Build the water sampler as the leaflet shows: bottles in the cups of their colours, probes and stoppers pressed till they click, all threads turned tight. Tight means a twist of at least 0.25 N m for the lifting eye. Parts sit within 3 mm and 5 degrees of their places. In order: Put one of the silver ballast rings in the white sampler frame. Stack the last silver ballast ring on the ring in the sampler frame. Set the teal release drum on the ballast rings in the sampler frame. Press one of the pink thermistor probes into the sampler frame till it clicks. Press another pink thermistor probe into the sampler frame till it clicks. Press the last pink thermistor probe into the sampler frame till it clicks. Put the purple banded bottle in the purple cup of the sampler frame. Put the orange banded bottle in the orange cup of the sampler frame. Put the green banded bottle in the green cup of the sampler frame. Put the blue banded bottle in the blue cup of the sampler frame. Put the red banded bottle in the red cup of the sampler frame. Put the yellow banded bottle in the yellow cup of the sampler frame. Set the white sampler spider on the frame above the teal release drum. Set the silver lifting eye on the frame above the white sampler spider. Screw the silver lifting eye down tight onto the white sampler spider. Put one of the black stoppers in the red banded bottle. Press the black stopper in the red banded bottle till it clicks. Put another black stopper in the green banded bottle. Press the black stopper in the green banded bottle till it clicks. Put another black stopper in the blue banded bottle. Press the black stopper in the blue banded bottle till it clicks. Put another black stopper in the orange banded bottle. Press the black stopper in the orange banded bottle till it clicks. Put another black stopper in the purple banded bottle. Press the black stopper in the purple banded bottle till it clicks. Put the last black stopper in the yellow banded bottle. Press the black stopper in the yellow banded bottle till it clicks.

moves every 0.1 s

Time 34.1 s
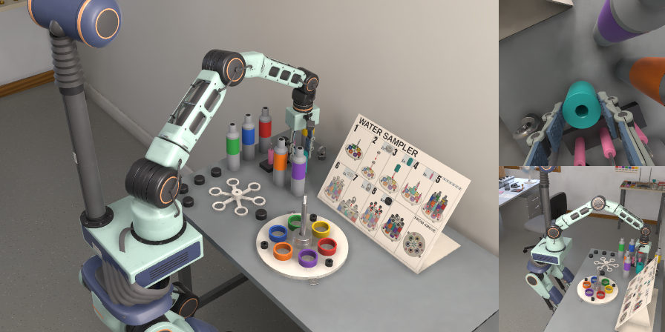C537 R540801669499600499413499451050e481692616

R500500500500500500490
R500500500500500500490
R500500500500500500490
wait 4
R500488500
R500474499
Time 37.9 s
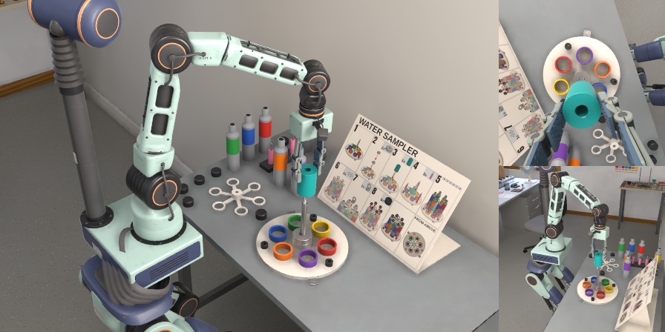C537 R537749577499600500414499448050e455652562

R499506501
R499514502
R500521502
R500524501
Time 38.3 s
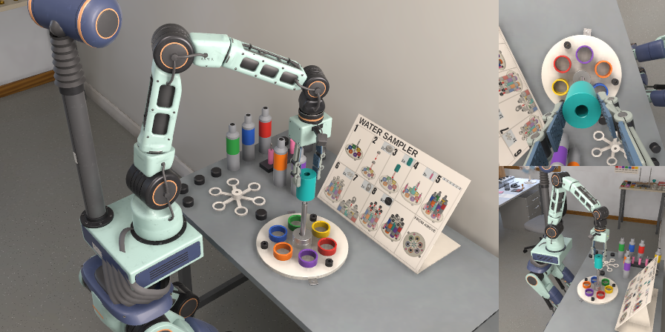C537 R537754578499600500414499449050e456653564

R499527500
R499528499
R500531500
R500534500
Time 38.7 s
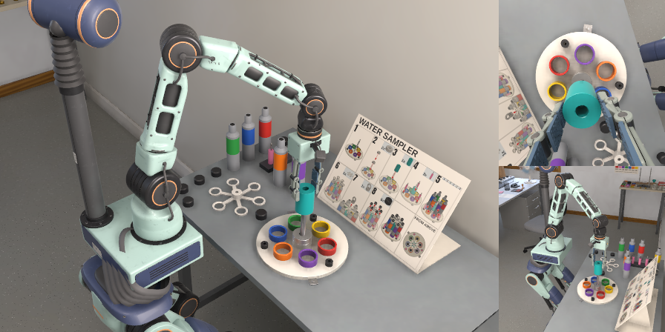C537 R537767578499600500414499449050e461654567

R500535500
R500534500
R500530500
R500524500
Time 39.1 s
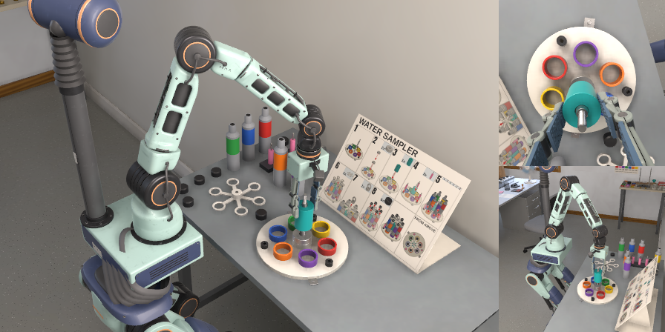C537 R537782577499600500414499449050e468657572

R499519500
R500514500
R500507500
hold
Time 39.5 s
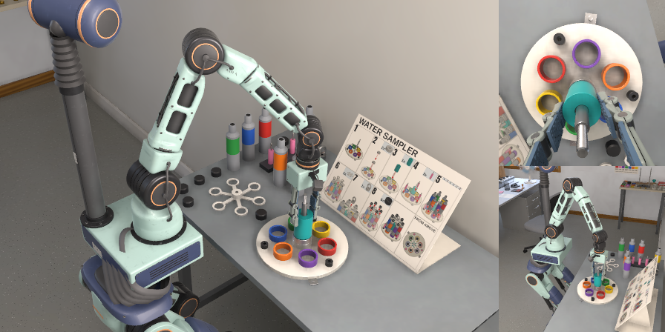C537 R537789577499600499414499449050e472659574

hold
R499500500500500500513
hold
hold
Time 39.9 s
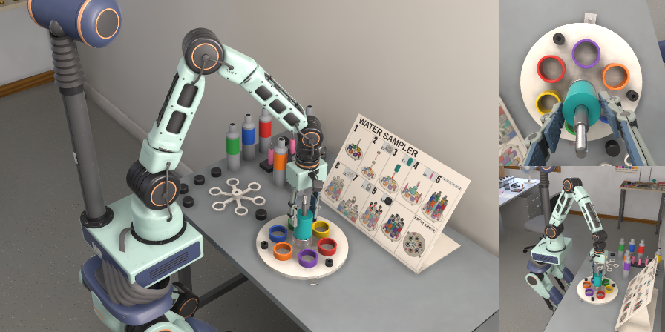C537 R536789577499600499414499449060e472659574

hold
R500498500
R500488500
R500476502
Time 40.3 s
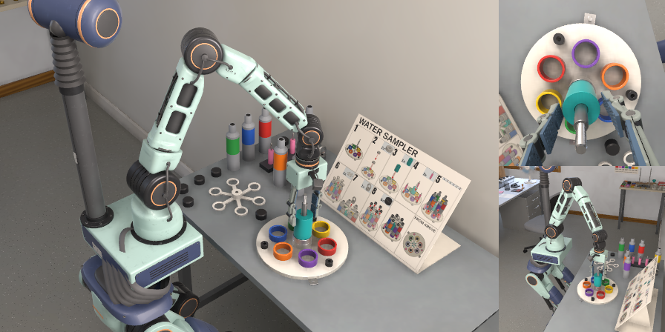C537 R536787577499600499414499449063e470658573

R499465509
R497459517500501500500
R494460528500502500500
R492466538500502500466
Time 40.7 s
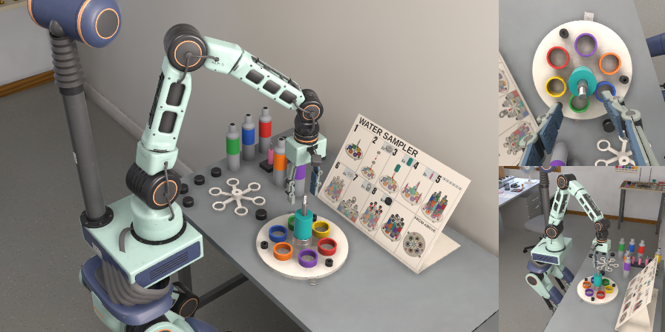C537 R535770585500600500413500450063e461654569

R491476547500502500500
R490483551500502500500
R490488553500502501500
R490492553500502501500
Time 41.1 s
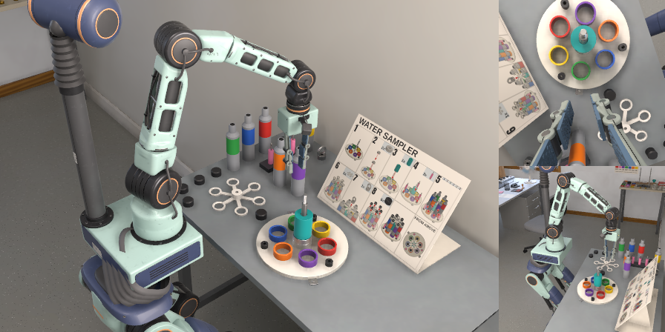C537 R531762606500600499412499452029e458654573

R490496554501503500500
R489498554501503500500
R490499554501502500500
R490500555500502500500
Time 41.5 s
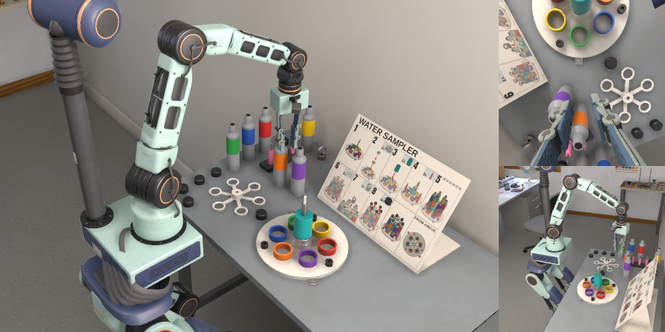C537 R526760630499600499410499456029e460657582

R489502554500502500500
R489504553501502500500
R490508553501502500500
R490513552501502500500
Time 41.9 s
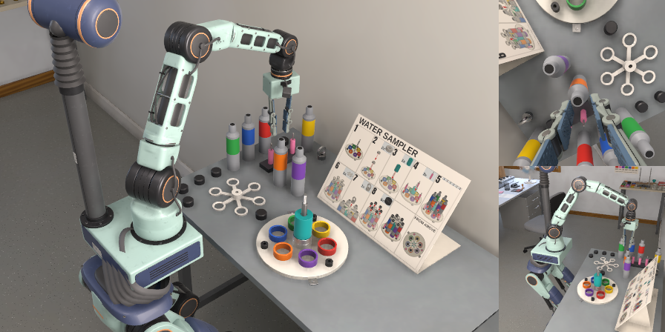C537 R522762650499600499409499458029e462664595

R490521549501502500500
R492527544501502499500
R494534534501502499500
R496537524
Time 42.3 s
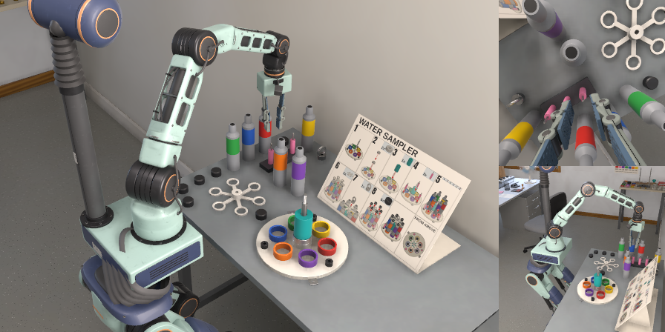C537 R517774672500600498408499462029e464673609

R498533513501501500500
R499525505
R500514501
R500504500
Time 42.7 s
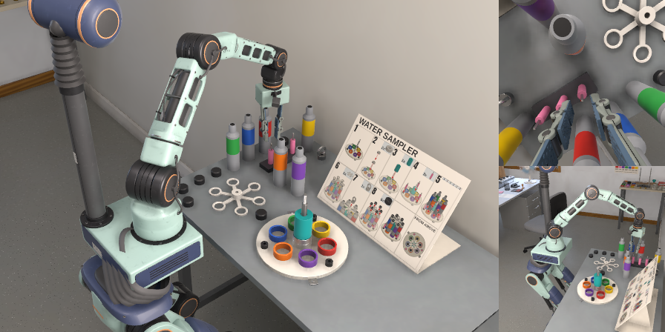C537 R516785676500600499407499463029e466678613

hold
hold
R500507500
R499514500
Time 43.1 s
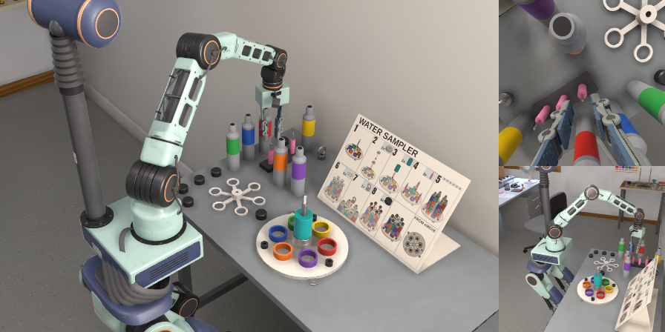C537 R516786675500600499407500463029e466678613

R499520500
R500520500
R500518500
R500514500
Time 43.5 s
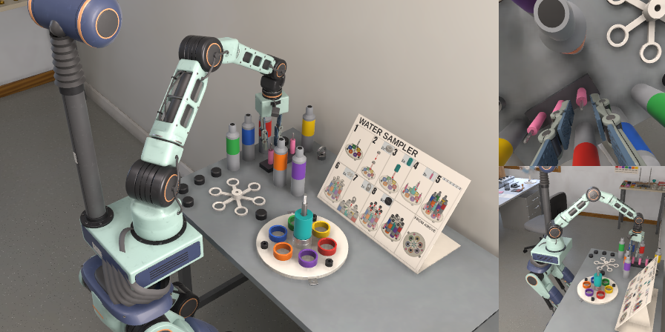C537 R516794675500600499407499463029e467681616

R500508500
hold
hold
R500499500500500500470
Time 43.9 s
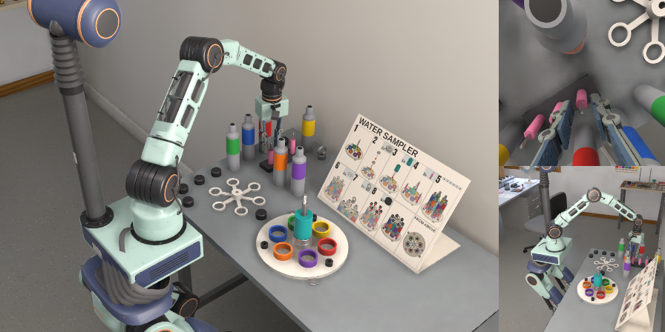C537 R516796675500600499407500463029e467682616

hold
hold
hold
hold
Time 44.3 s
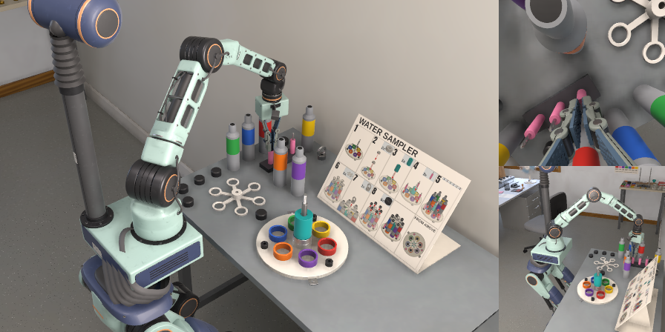C537 R516796675500600499407500463005e467682616

hold
hold
hold
R500490500
R500479499
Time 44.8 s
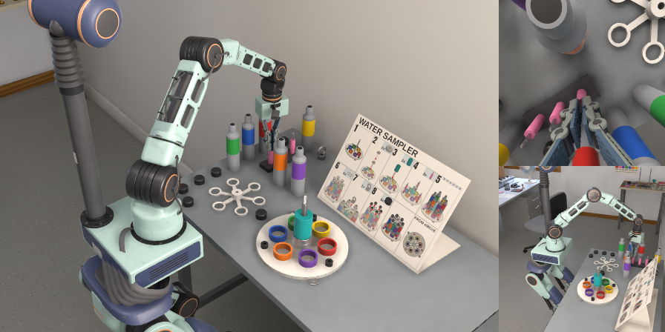C537 R516796675500600499407499463004e467681616

R500470499
R501466498
R502458496
R503452493
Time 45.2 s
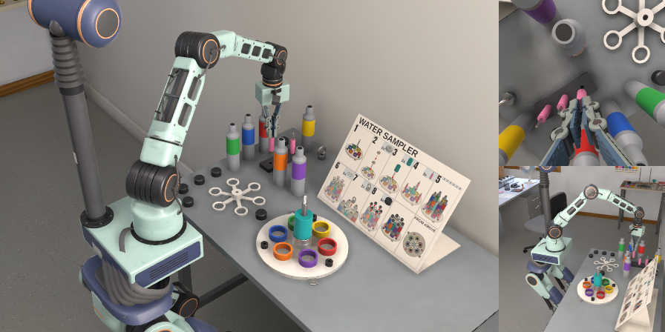C537 R516780675500600499407500463004e465676611

R505450488
R507452483
R510456476
R513461470
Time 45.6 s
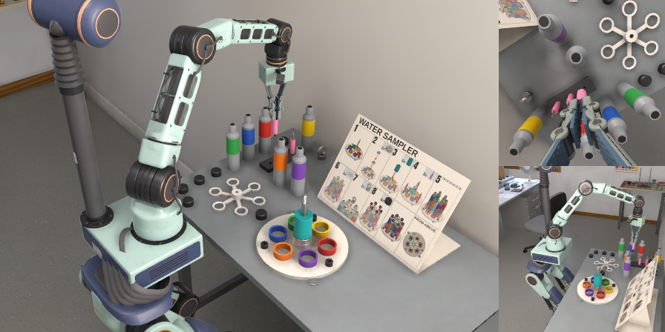C537 R519759668500600500407500462004e463668602

R515467464500499500500
R516474460
R518482456
R520488453
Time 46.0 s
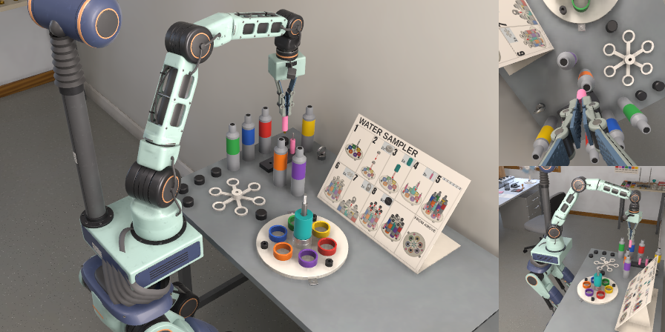C537 R527747651500600500408500462004e462662591

R520494452
R520498453499499500500
R520504452
R520510453
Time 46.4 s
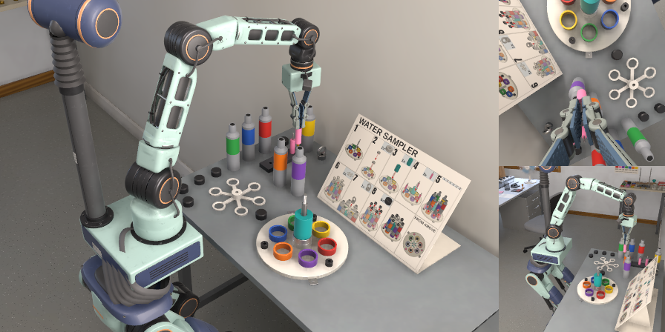C537 R536746630500600500408500461004e463658583

R518517456
R517523459
R515532464499499500500
R513539470
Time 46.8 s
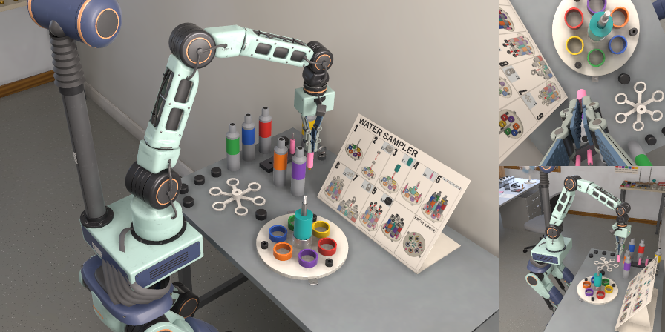C537 R543756612499600500408499460004e466658579

R510545478
R507547484
R504546490
R502542494
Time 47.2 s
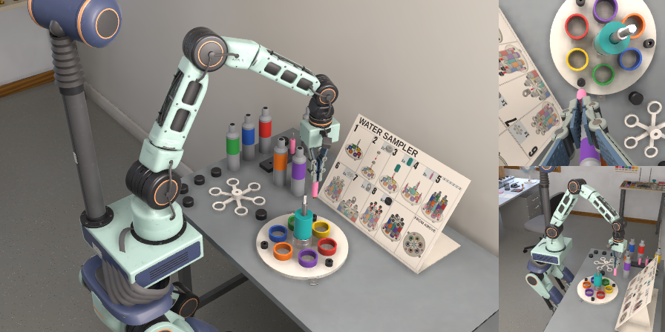C537 R547776604499600499408499460004e473662582

R501533498
R501523499
R500512500
R500504500
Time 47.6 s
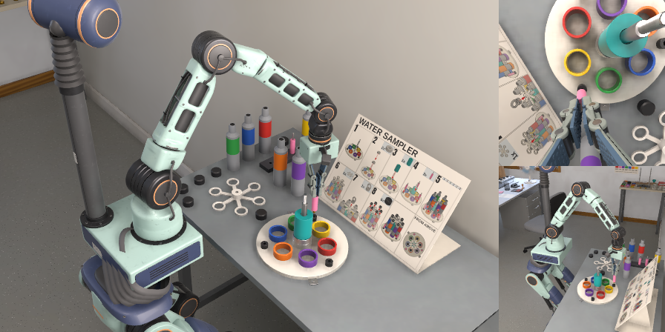C537 R547787603500600499408499460004e477665585

hold
hold
R500503500
R499507501
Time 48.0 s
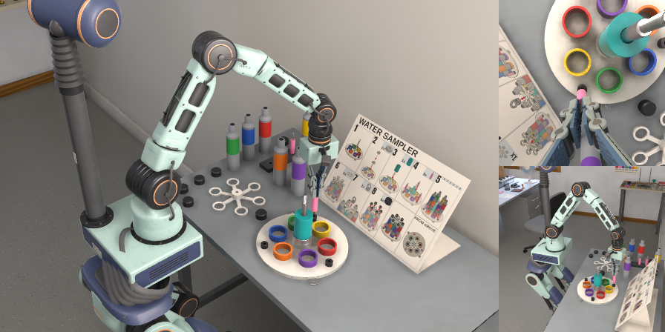C537 R547788603500600499408500460004e478665585

R499509501
R500507500
R500506500
R500506500
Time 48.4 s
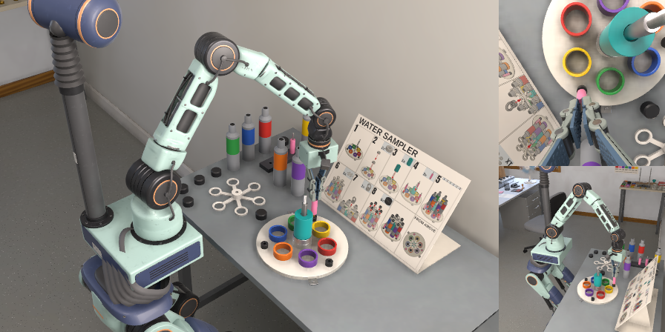C537 R547791603500600499408500460004e479667586

R500506500
R500505500
hold
hold
R500507500
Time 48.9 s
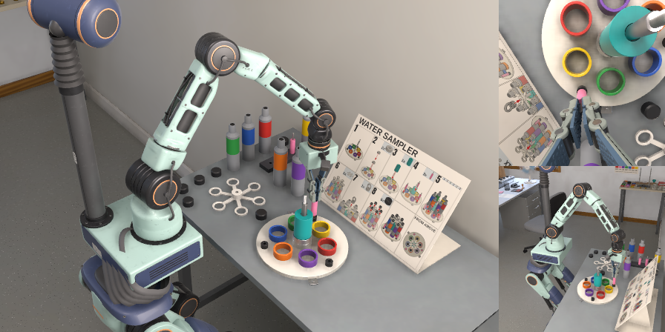C537 R547791603500600499408500460004e479667586

R500511500
R500512500
R499515500
R499517500
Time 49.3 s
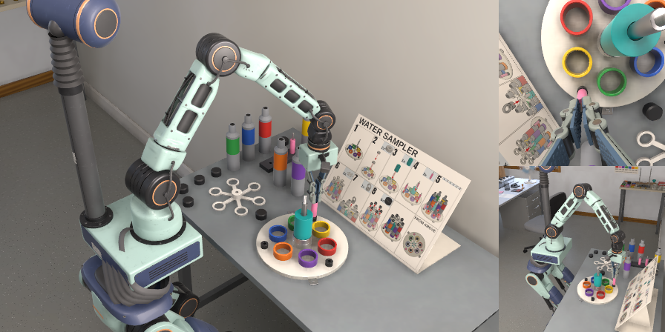C537 R547793603500600500408500460004e480668587

R499515500
hold
hold
R500507500
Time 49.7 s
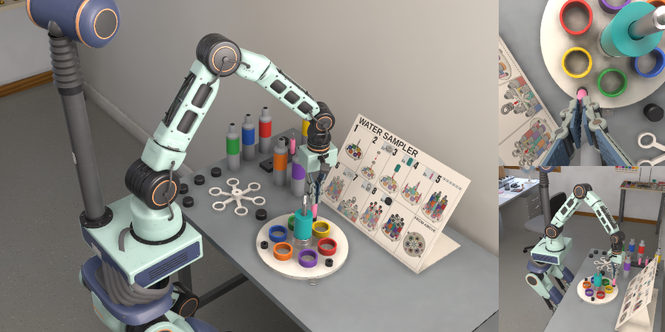C537 R547794603500600500408500460004e481668587

R500501500500499501512
R500500500
R500500500500500500500
hold
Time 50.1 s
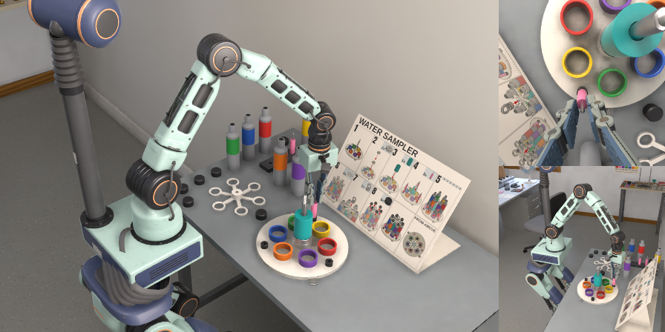C537 R547794603500600500408500460017e480668587

R499499500
R499490500
R500478501
R499467507
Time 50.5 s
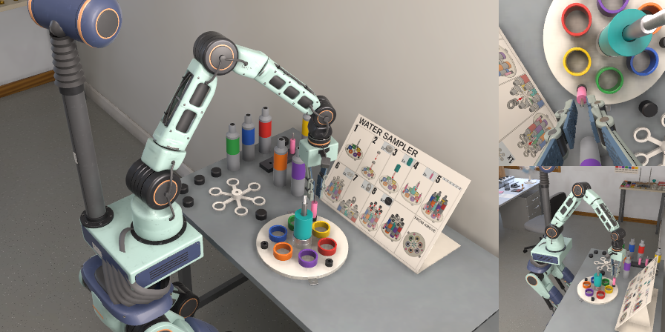C537 R547787604500600500408500460018e478666586

R497462514500500500512
R494462524
R491466533
R490474541499501500500
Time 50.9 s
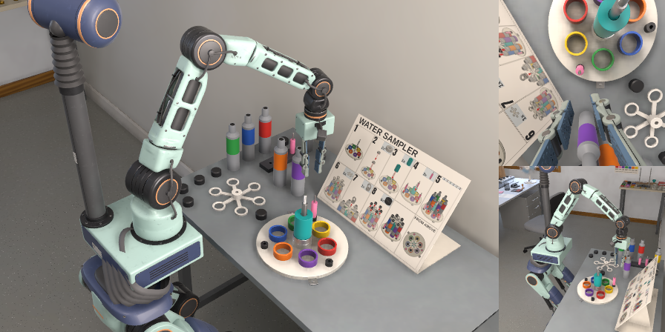C537 R544772615500600500408500460030e471662585

R489481546
R488488548
R488492549
R488495549501501501500
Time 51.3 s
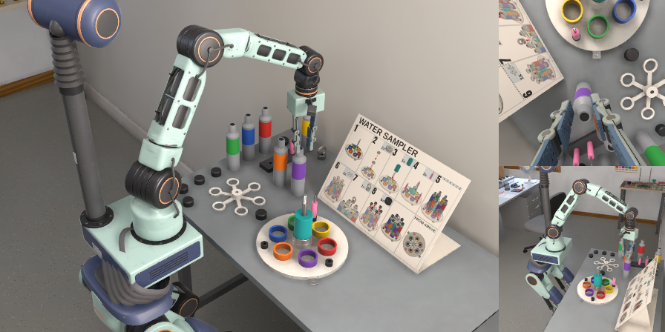C537 R538766636500600499408499461030e469664592

R487497551
R487500550
R487502550
R488505550
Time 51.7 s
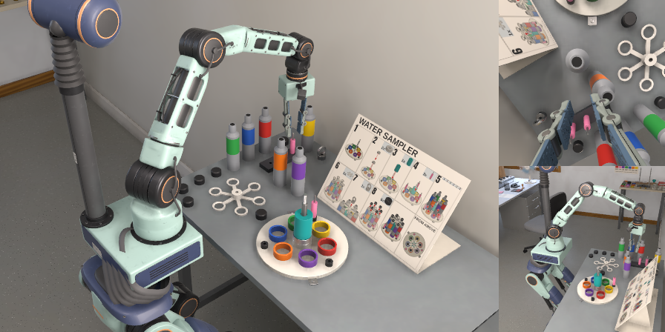C537 R533767658499600499408499461030e469670601

R488508550501501500500
R489514547
R489520544
R491527535
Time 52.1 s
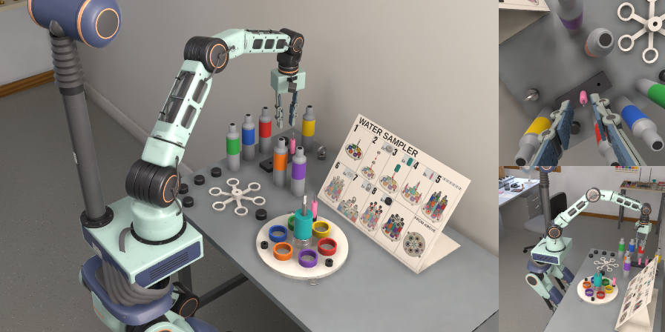C537 R527774678499600499407499462030e470681613

R494531525
R498528513
R499522506
R499512502
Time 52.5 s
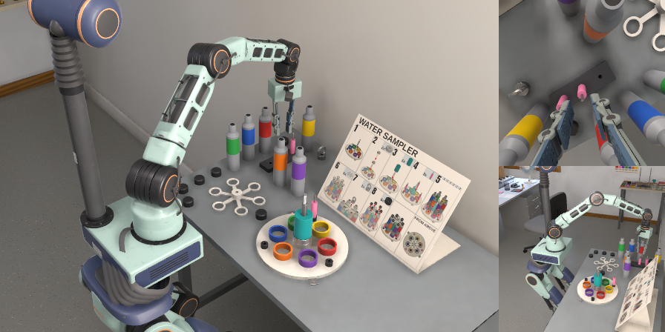C537 R526784683499600499407499462030e472688619

hold
hold
R500507500500501500500
R500515501
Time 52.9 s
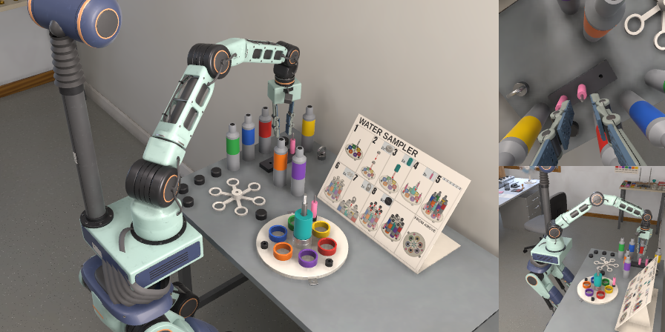C537 R526787683499600499407499463030e472688620

R500520501
R499520500
R499518500
R500514501
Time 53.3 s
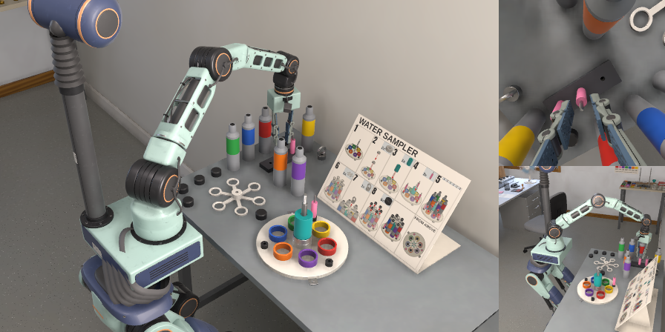C537 R525795684499600499407499463030e472691622

R500507500
hold
R500500500
R500500500500500499470
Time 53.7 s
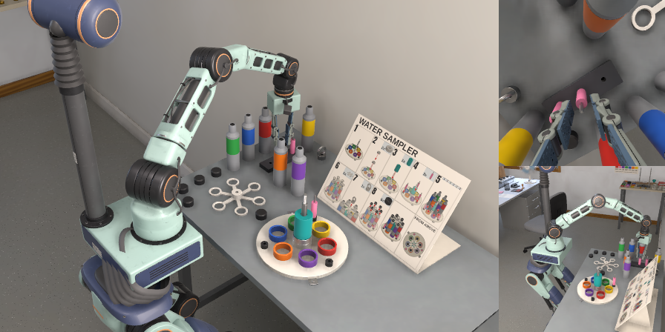C537 R526797684499600499407499463030e473692622

hold
R500499500500500500500
hold
hold
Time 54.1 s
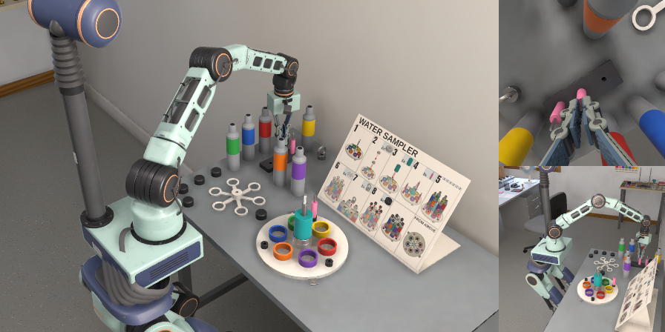C537 R526796684500600499407500463004e472692622

hold
hold
hold
R500490500
R500479500
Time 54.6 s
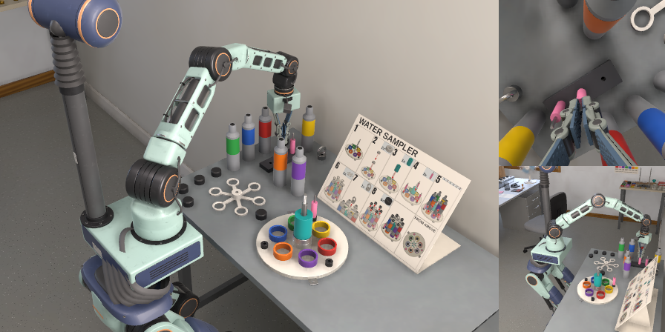C537 R526794684500600500407500463004e472691622

R500469499
R500464497
R499457493
R498452488
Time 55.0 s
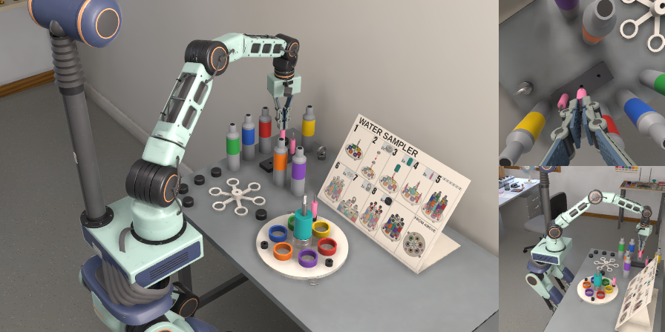C537 R525777682500600500407500463004e470685617

R497451481
R496454475
R495459467
R494464462499499500500
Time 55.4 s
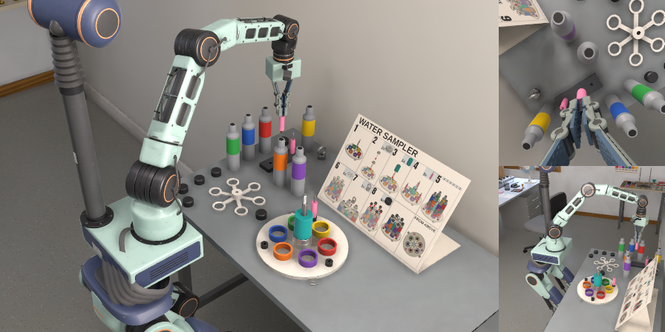C537 R524759672500600500407500463004e465673607

R493470457
R492476453
R493482450
R493487450
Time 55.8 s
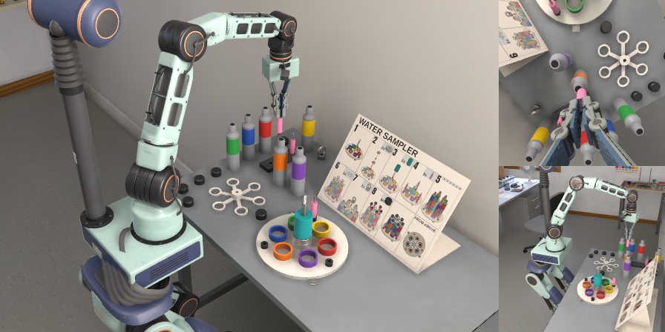C537 R521747649500600500407500462004e458661591

R492491448499499501500
R491494447
R492497447
R492499448
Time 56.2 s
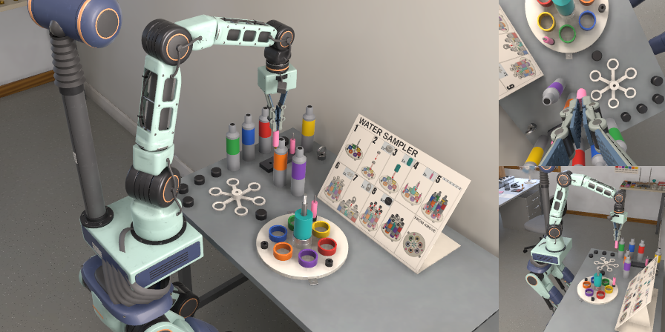C537 R517745626500600500408500461004e452653574

R492502447
R491504447
R492507449499499500500
R492511449
